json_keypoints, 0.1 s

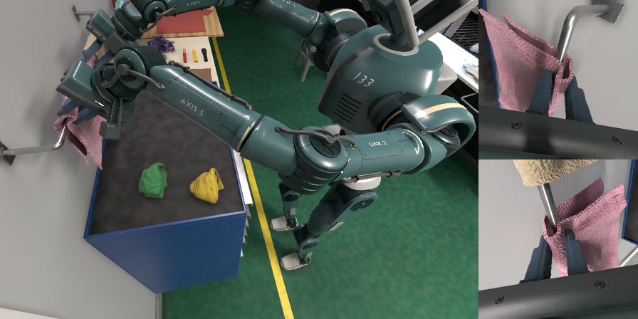R 756 -113 1301, 80 21 -56, -57 1 -82, 17. L 752 75 1307, 80 -22 -56, 58 2 82, 17. Base. Camera 506 489 1639, -14 -60 -79, -98 18 4
{"right": {"points": [659.5, -138.0, 1367.3, 766.6, -112.7, 1316.0, 745.4, -112.4, 1285.3]}, "left": {"points": [655.7, 100.9, 1373.8, 762.5, 75.1, 1321.9, 740.9, 74.3, 1291.3]}, "base": [0.0, 0.0, 0.000]}

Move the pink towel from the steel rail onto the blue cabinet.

{"right": {"points": [658.9, -138.0, 1367.2, 765.3, -112.7, 1314.8, 745.8, -112.4, 1286.5]}, "left": {"points": [655.1, 100.5, 1373.5, 761.1, 74.8, 1320.5, 741.2, 74.1, 1292.3]}, "base": [-0.1, -0.2, 0.000]}
